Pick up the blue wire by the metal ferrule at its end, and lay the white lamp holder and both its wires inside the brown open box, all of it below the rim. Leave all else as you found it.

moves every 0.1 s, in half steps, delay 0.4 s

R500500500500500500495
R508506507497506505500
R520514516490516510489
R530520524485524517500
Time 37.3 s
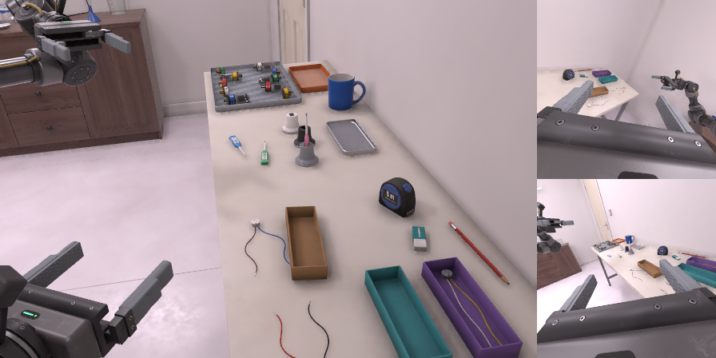C530 R454578347535507593594497465110e378610274 L419550457574513434435486425110e362579550

R536524527484528520495
R536526527482528522500
R536528527482528522494
R536526527484528522500
R536526527486528521495
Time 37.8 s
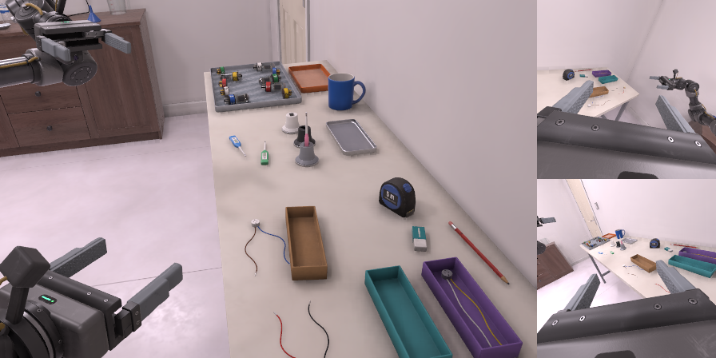C530 R459581351545517588589502454094e379607274 L419550457574513434435486425110e362579550

R534524526488526521500
R531524520490526519500e542444507
R530524518492526518494e562492534
R532526524494526518500e574522550
R532526528494528518495e580520559
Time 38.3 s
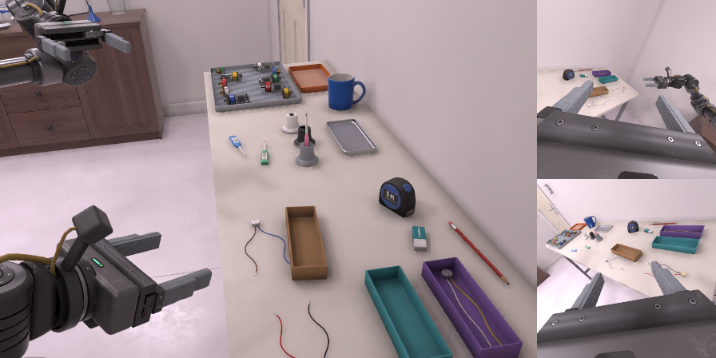C530 R468589358559539571573511433083e387591271 L419550457574513434435486425110e363579549

R531526530495528515500e574508560
R529524531495528513495e570498559
R527526531496528511500e564490560
R527526531496530511494e561486559
R525526533498530509500e558480561
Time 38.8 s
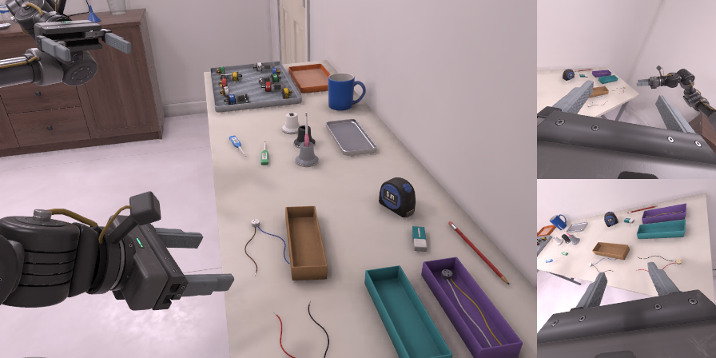C530 R476595364566553553553516417072e403587280 L419550457574513434435486425110e363579549

R524526536497530507495e555466558
R520526537497528507500e550446555
R520526537497530507494e550428561
R518526537497530507500e547414568
R516528538495530505495e546406582
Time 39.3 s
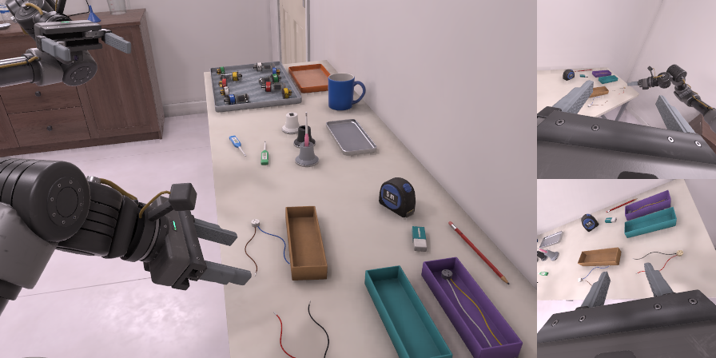C530 R484602373572561533528518406056e419585296 L419550457574513434435486425110e362579550

R514528536495530505500e540406594
R512528536495530505495e535414607
R512526536495530505500e527418617
R510526537493530506496e520434623
R508526537493530508500e512448626
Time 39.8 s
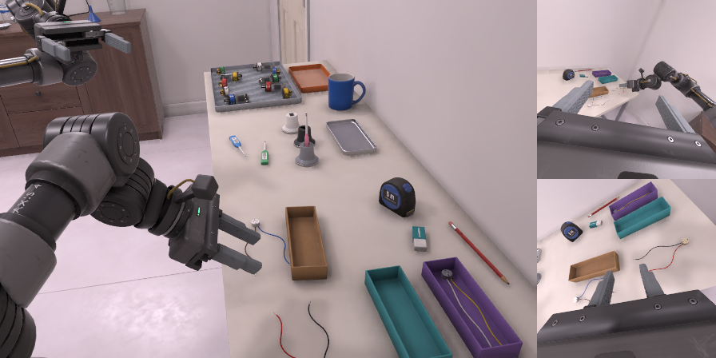C530 R489609383575565512502516401045e432566313 L419550457574513434435486425110e362579550

R509526541493530508500e506464625
R511524541493530508500e500480618
R509526541494528509500e496494615
R508526539494528511500e490502610
R508526539494528511500e486512609
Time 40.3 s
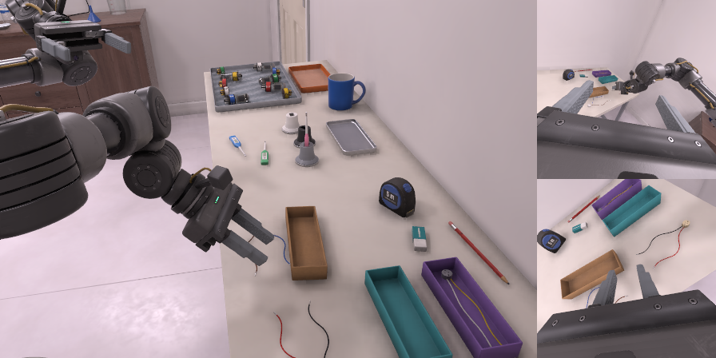C530 R492616393572569489474511404036e438547342 L419550457574513434435486425110e363579549

R508524537496526511500e483516604
R507520533496522509500e481522586
R504510518e488514551
R501504506500504502500e495504517
hold
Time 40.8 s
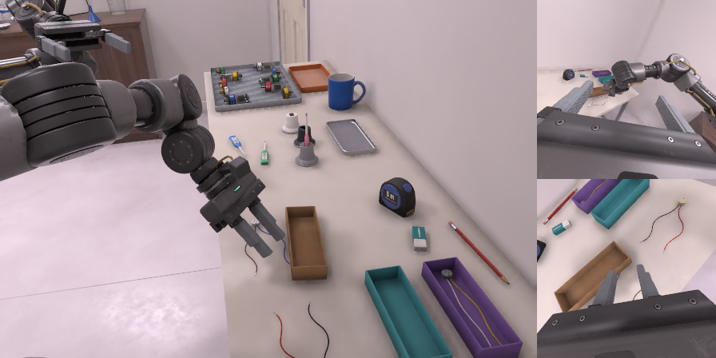C530 R495623403560574468450503413036e437546372 L419550457574513434435486425110e363579550

hold
hold
R494516501500500500482
R490534502e499510513
R496542499e499514513
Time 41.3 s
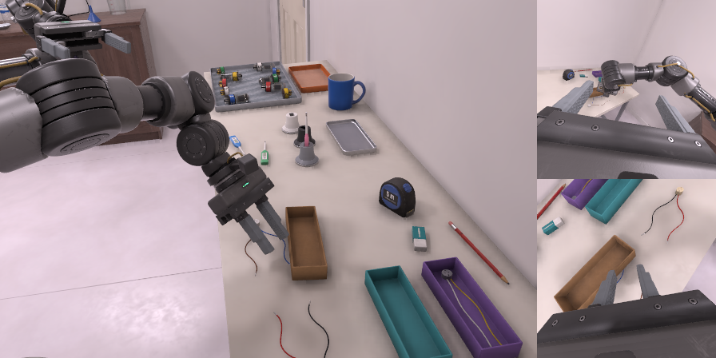C530 R495625406554575463443500418036e434548384 L419550457574513434435486425110e362579550

R504534497
R511518496
R515504495
R517494494
R517492494
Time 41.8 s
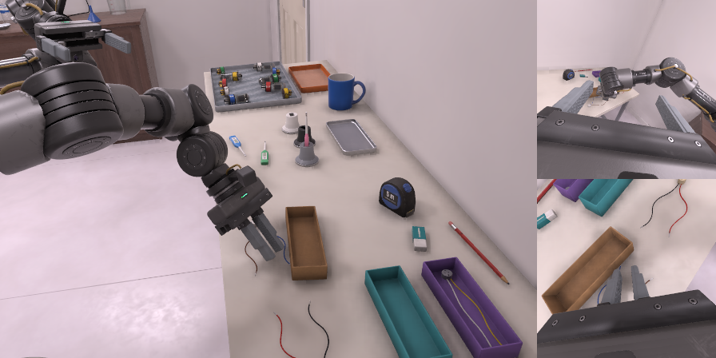C530 R495631407554575463443500418018e434550385 L419550457574513434435486425110e362579550

R520494496
R520500496
R519504494
R517506494
hold
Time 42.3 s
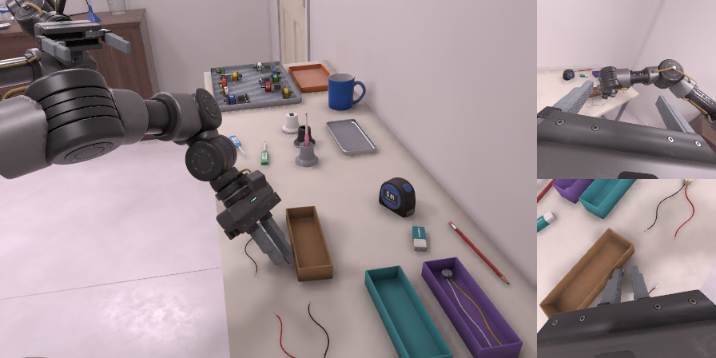C530 R499632405554575463443500418018e434552386 L419550457574513434435486425110e363579550

hold
R500500500
hold
hold
hold
